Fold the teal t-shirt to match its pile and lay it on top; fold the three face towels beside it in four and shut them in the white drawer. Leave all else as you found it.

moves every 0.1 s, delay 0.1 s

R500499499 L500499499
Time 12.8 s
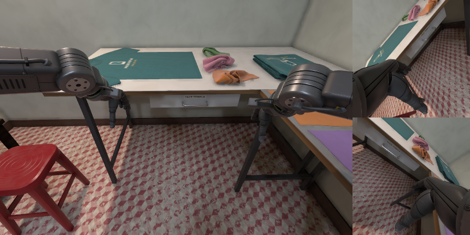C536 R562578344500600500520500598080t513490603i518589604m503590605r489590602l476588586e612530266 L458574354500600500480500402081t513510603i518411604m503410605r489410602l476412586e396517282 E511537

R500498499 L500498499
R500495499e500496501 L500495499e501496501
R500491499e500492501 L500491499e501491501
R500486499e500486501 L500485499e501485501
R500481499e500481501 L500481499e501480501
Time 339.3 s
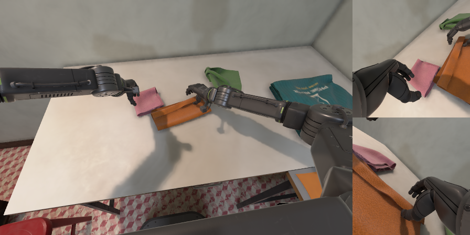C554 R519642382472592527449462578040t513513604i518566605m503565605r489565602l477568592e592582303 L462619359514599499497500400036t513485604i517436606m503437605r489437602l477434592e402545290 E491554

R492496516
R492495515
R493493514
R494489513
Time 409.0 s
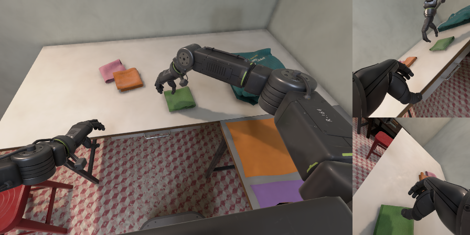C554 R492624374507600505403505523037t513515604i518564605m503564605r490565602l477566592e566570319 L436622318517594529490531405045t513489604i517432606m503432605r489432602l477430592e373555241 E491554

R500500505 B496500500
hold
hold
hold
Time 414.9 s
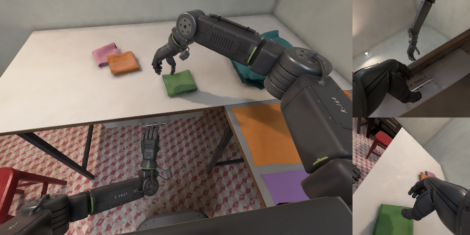C554 R491600376507600506403505523037t513515604i518564605m503564605r490565602l477566592e566559321 L481646337511525596504597475040t513487604i517435606m503434605r489434602l477432592e422617259 E491554

L496503524e513504502
L496502524e513503503
L497501521e512503503
L497501516e509502503
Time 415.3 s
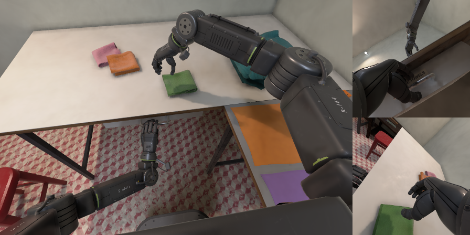C554 R491600376507600506403505523037t513515604i518564605m503564605r490565602l477566592e566559320 L480647345511524596504597475040t513487604i517435606m503434605r489434602l477432592e426618259 E491554

Le506501502
hold
hold
L500499500
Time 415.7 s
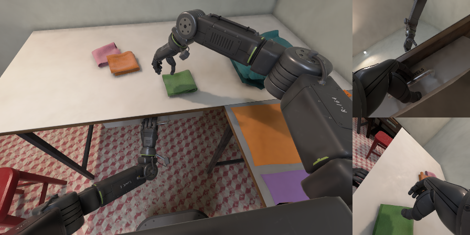C554 R491600376507600506403505523037t513515604i518564605m503564605r490565602l477566592e566559320 L479648350511525596504597475040t513487604i517435606m503434605r489434602l477432592e428619259 E491554

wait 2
Lt500495500i500505500m500505500r500505500l500505500
hold
Li500506500m500505500r500505500l500505500
Lt500496500i500506500m500505500r500506500l500505500
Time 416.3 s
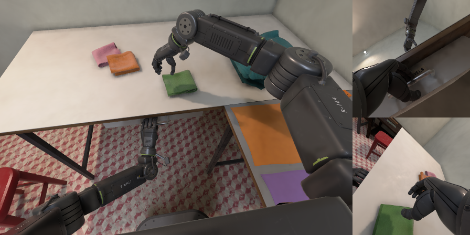C554 R491600376507600506403505523037t513515604i518564605m503564605r490565602l477566592e566559320 L479647350511525596504597475031t513483604i517439606m503439605r489438602l477437592e429619260 E491554

Li500506500m500505500r500506500l500505500
Lt500496500i500506500m500505500r500506500l500505500
Lt500496500i500506500m500505500r500506500l500505500
Lt500496500i500506500m500505500r500506500l500505500
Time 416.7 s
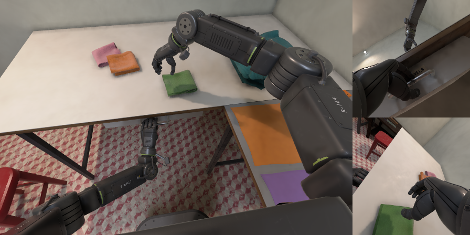C554 R491600376507600506403505523037t513515604i518564605m503564605r490565602l477566592e566559320 L479647350511525596504597475021t513479604i517447606m503445605r489445602l477443592e429619260 E491554

Lt500496500i500506500m500505500r500506500l500505500
Lt500496500i500506500m500505500r500506500l500505500
Lt500496500i500507500m500505500r500506500l500505500
Lt500496500m500506500r500506500l500505500
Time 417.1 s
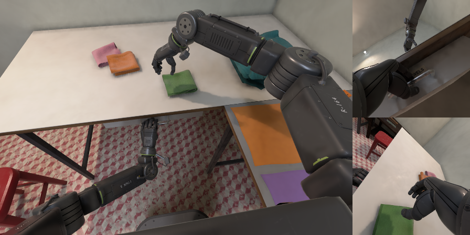C554 R491600376507600506403505523037t513515604i518564605m503564605r490565602l477566592e566559320 L479647350511525596504597475010t513474604i517454606m503451606r489453603l477449592e429619260 E491554

Lt500495500m500506500l500505500
Lt500495500m500505500l500505500
Lt500495500
Lt499495500
